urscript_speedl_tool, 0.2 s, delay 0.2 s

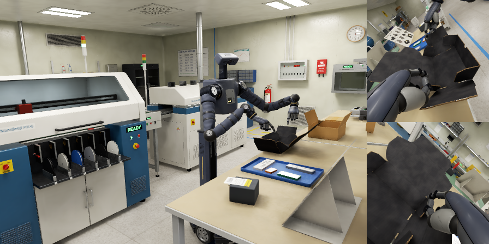R 551 446 1805, 15 98 -9, 85 -18 -49, 0, tips 33 78 94, 29 110 121, 5 40 64, -10 37 58, -22 37 54. L 818 429 2047, -7 99 -9, 41 11 91, 0, tips 33 -78 94, 29 -110 121, 5 -40 64, -10 -37 59, -22 -37 55. Base. Camera 1428, -1 19 98, 100 3 0

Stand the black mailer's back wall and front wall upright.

speedl(in_tool([0.000, 0.002, -0.002, 0.00, 0.00, 0.00]), a=5) # right
rq_move(255) # right
set_thumb([0.000, 0.000, 0.000]) # right
set_index([0.000, 0.000, 0.000]) # right
set_middle([0.000, 0.000, 0.000]) # right
set_ring([0.000, 0.000, 0.000]) # right
set_little([0.000, 0.000, 0.000]) # right
speedl(in_tool([-0.091, -0.206, 0.036, 0.05, 0.21, 0.84]), a=5) # left
rq_move(255) # left
set_thumb([0.000, 0.000, 0.000]) # left
set_index([0.000, 0.000, 0.000]) # left
set_middle([0.000, 0.000, 0.000]) # left
set_ring([0.000, 0.000, 0.000]) # left
set_little([0.000, 0.000, 0.000]) # left
set_base([0.000, 0.000, 0.00])
